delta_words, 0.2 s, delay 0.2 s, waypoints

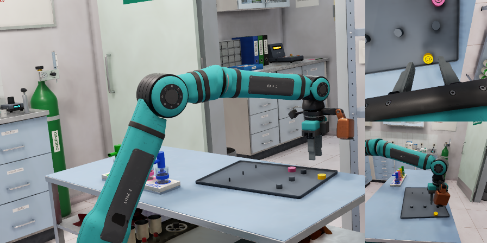R 410 444 1678, -1 100 0, 57 0 82, 48. Camera 530, -1 17 98, 100 8 0

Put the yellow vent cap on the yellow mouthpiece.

R right 17 down 3 near 10 tipaway 0
